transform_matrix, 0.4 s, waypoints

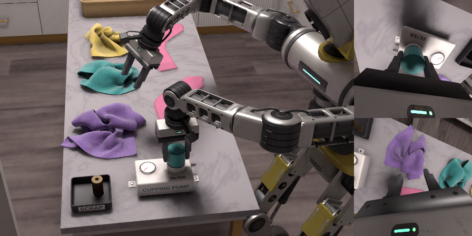R 494 -344 1016, 39 -10 -91, 23 -95 21, 54. L 470 -80 914, 0 0 -100, 97 -24 0, 51. Base. Camera 948 860 1902, -35 -69 -63, -90 43 2
right matrix: 0.891 0.227 0.393 0.494 0.288 -0.952 -0.105 -0.344 0.350 0.207 -0.914 1.016; gripper: 0.054
left matrix: 0.240 0.971 -0.001 0.470 0.971 -0.240 -0.002 -0.080 -0.002 0.000 -1.000 0.914; gripper: 0.051
base: 0.000 0.000 0.000

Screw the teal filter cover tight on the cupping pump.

right matrix: 0.891 0.227 0.392 0.494 0.288 -0.952 -0.105 -0.344 0.349 0.206 -0.914 1.015
left matrix: 0.675 0.737 -0.001 0.470 0.737 -0.675 -0.001 -0.080 -0.002 0.000 -1.000 0.914; gripper: 0.041
